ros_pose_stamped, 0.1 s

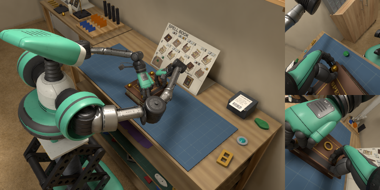R 589 -71 88, 0 1 -100, -8 100 1, 12, tips 15 33 124, 24 59 126, 7 61 125, -10 40 66, -21 39 59. L 457 -74 90, 1 0 -100, 24 97 0, 25, tips 14 -27 124, 24 -67 125, 6 -66 125, -11 -43 56, -22 -42 51. Base. Camera -193 -859 1081, 46 56 -70, 77 -63 0
right_pose: {position: {x: 0.5893, y: -0.0712, z: 0.0877}, orientation: {x: -0.038, y: 0.999, z: 0.004, w: 0.002}}
right_gripper: {position: 0.0116}
right_thumb: {thumb_x: 0.0153, thumb_y: 0.0332, thumb_z: 0.1244}
right_index: {index_x: 0.0238, index_y: 0.0591, index_z: 0.1257}
right_middle: {middle_x: 0.0067, middle_y: 0.0605, middle_z: 0.1251}
right_ring: {ring_x: -0.0097, ring_y: 0.0398, ring_z: 0.0662}
right_little: {little_x: -0.0213, little_y: 0.0393, little_z: 0.0595}
left_pose: {position: {x: 0.4572, y: -0.0737, z: 0.0903}, orientation: {x: 0.121, y: 0.993, z: 0.000, w: 0.003}}
left_gripper: {position: 0.0249}
left_thumb: {thumb_x: 0.0142, thumb_y: -0.0270, thumb_z: 0.1243}
left_index: {index_x: 0.0237, index_y: -0.0674, index_z: 0.1252}
left_middle: {middle_x: 0.0058, middle_y: -0.0664, middle_z: 0.1253}
left_ring: {ring_x: -0.0105, ring_y: -0.0432, ring_z: 0.0558}
left_little: {little_x: -0.0218, little_y: -0.0416, little_z: 0.0510}
base: {forward: 0.0000, left: 0.0000, turn_left: 0.000}

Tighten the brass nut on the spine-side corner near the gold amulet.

right_pose: {position: {x: 0.5890, y: -0.0726, z: 0.0792}, orientation: {x: -0.039, y: 0.999, z: 0.003, w: -0.001}}
right_gripper: {position: 0.0149}
right_thumb: {thumb_x: 0.0139, thumb_y: 0.0304, thumb_z: 0.1250}
right_index: {index_x: 0.0242, index_y: 0.0604, index_z: 0.1262}
right_middle: {middle_x: 0.0062, middle_y: 0.0603, middle_z: 0.1256}
right_ring: {ring_x: -0.0098, ring_y: 0.0403, ring_z: 0.0660}
right_little: {little_x: -0.0209, little_y: 0.0393, little_z: 0.0589}
left_pose: {position: {x: 0.4586, y: -0.0737, z: 0.0904}, orientation: {x: -0.021, y: 1.000, z: 0.003, w: -0.001}}
left_gripper: {position: 0.0261}
left_thumb: {thumb_x: 0.0147, thumb_y: -0.0260, thumb_z: 0.1243}
left_index: {index_x: 0.0237, index_y: -0.0675, index_z: 0.1252}
left_ring: {ring_x: -0.0102, ring_y: -0.0427, ring_z: 0.0559}
left_little: {little_x: -0.0213, little_y: -0.0415, little_z: 0.0512}
base: {forward: 0.0000, left: -0.0001, turn_left: 0.000}
